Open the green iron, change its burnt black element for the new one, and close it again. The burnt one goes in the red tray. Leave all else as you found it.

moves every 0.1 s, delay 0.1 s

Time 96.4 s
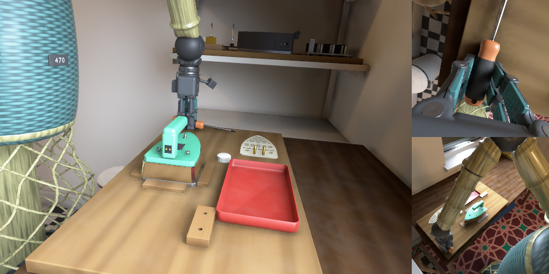C518 R488562470501600500487500401031e457405409

hold
R500501500
R500503500500500500523
hold
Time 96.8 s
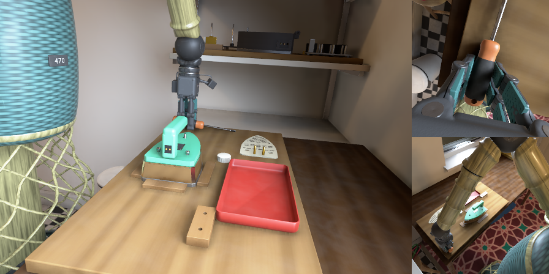C518 R488562470501600500487500401031e458405409

hold
hold
R500499501
R500490501
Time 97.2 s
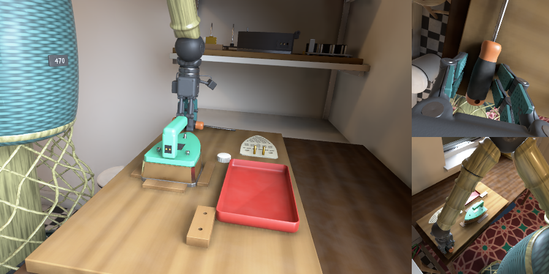C518 R488562470500600500487500401054e458405409

R500477499
R499464496500502500500e488482476
R499458492500504500500e484479471
R500468478500512501500
